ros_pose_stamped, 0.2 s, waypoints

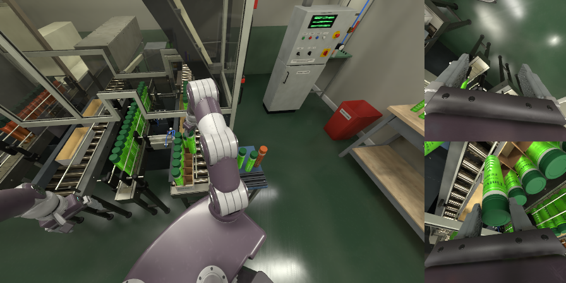R 516 -377 371, 29 3 -96, -10 100 0, 51. L 411 213 442, 0 0 -100, 0 100 0, 94. Base. Head -45 52. Camera -4 -55 1040, 43 -43 -79, -71 -71 0
right_pose: {position: {x: 0.5156, y: -0.3773, z: 0.3710}, orientation: {x: -0.049, y: 0.988, z: 0.006, w: 0.148}}
right_gripper: {position: 0.0507}
left_pose: {position: {x: 0.4108, y: 0.2130, z: 0.4416}, orientation: {x: 0.000, y: -1.000, z: 0.000, w: 0.001}}
left_gripper: {position: 0.0940}
base: {forward: 0.0000, left: 0.0000, turn_left: 0.000}
head: {pan: -0.785, tilt: 0.907}

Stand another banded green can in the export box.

right_pose: {position: {x: 0.5280, y: -0.3682, z: 0.3706}, orientation: {x: -0.049, y: 0.988, z: 0.006, w: 0.149}}
right_gripper: {position: 0.0407}
left_pose: {position: {x: 0.4114, y: 0.2133, z: 0.4414}, orientation: {x: 0.000, y: -1.000, z: 0.000, w: 0.001}}
base: {forward: 0.0001, left: 0.0000, turn_left: 0.000}
